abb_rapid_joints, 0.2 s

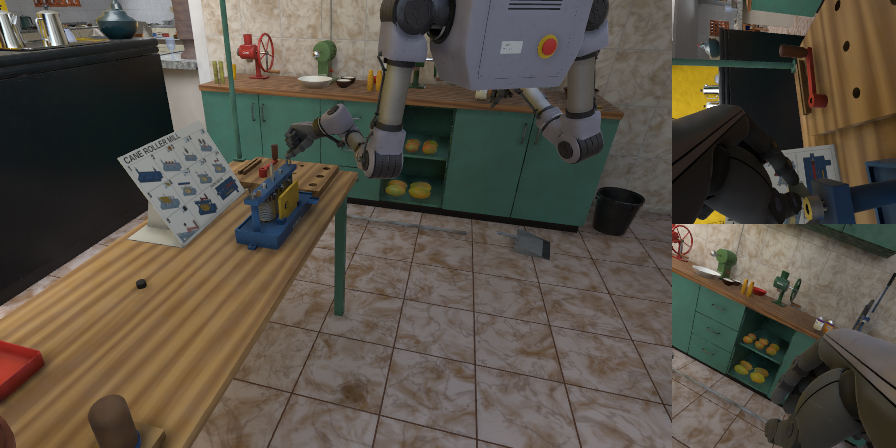R joints -8 18 135 0 -72 40, 458 -328 321, 38 15 -92, 87 -41 29, 14, tips 15 32 124, 22 61 125, 5 61 125, -11 40 66, -27 38 60. L joints -2 5 95 -49 -63 9, 443 446 181, -13 74 -66, -97 -22 -5, 0, tips 15 -34 124, 21 -54 126, 5 -45 63, -12 -43 56, -28 -40 51. Torso joints 562. Base. Camera -895 624 645, 85 -22 -48, -25 -97 1
T_ROB_R: MoveAbsJ [-8.4,17.5,135.1,0.3,-71.8,40.3], vmax, fine, tool0;
T_ROB_R: g_MoveTo 13.6;
T_ROB_R: Set_thumb [15.1,32.3,124.0];
T_ROB_R: Set_index [21.7,61.3,124.9];
T_ROB_R: Set_middle [5.0,60.6,125.4];
T_ROB_R: Set_ring [-11.3,40.3,65.9];
T_ROB_R: Set_little [-27.1,37.8,59.5];
T_ROB_L: MoveAbsJ [-2.2,4.8,95.1,-49.4,-63.3,9.3], vmax, fine, tool0;
T_ROB_L: g_MoveTo 0.4;
T_ROB_L: Set_thumb [14.6,-34.5,123.9];
T_ROB_L: Set_index [21.1,-54.4,125.7];
T_ROB_L: Set_middle [5.0,-45.4,62.6];
T_ROB_L: Set_ring [-11.8,-42.9,55.7];
T_ROB_L: Set_little [-27.8,-40.3,50.7];
Set_torso [562.2];
Set_base [0.0,0.0,0.0];

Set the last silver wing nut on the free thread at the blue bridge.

T_ROB_R: Set_thumb [15.1,32.4,124.0];
T_ROB_R: Set_index [22.1,61.3,124.9];
T_ROB_R: Set_ring [-11.4,40.3,66.0];
T_ROB_R: Set_little [-27.4,37.7,58.9];
T_ROB_L: MoveAbsJ [-2.4,4.9,95.3,-49.3,-63.3,9.2], vmax, fine, tool0;
T_ROB_L: g_MoveTo 0.0;
T_ROB_L: Set_thumb [14.5,-34.5,123.9];
T_ROB_L: Set_index [21.1,-54.6,125.7];
T_ROB_L: Set_ring [-11.7,-42.9,55.7];
T_ROB_L: Set_little [-27.6,-40.4,50.6];
Set_base [-0.1,0.1,0.0];
